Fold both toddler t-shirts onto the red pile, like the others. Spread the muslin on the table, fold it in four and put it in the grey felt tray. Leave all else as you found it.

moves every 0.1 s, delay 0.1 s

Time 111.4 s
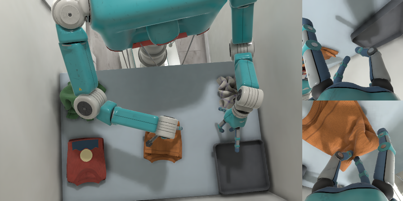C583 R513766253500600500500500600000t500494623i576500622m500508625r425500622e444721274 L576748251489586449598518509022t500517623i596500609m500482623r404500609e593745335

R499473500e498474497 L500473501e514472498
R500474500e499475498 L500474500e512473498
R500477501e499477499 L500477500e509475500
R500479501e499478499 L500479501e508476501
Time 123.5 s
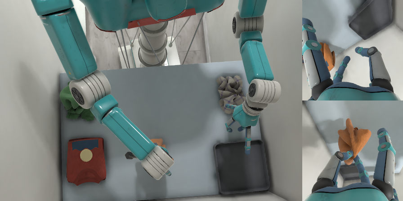C583 R504724226500600497581501559000t500494623i576500622m500508625r425500622e454679280 L575721251489586449598519509022t500517623i596500609m500482623r404500609e583706343

R494496495499517500500
R494496496499517500500
R494496496499517500500
R493497496499517500500
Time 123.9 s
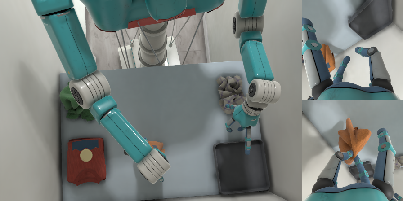C583 R501723223500600497594501534000t500494623i576500622m500508625r425500622e453679280 L575721251489586449598519509022t500517623i596500609m500482623r404500609e583706343

R493497496500517500500
R492496496500517499500
R492496496499517499500
R491496496499517500500
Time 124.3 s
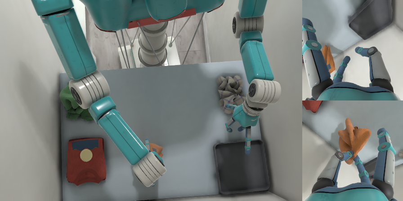C583 R498722221501600496600500508000t500495623i576500622m500508625r425500622e453679280 L575721251489586449598519509022t500517623i596500609m500482623r404500609e583706343

R491496496499517499500
R490496496499517499500
R489497496499517499500
R489497496499517499500e499504503
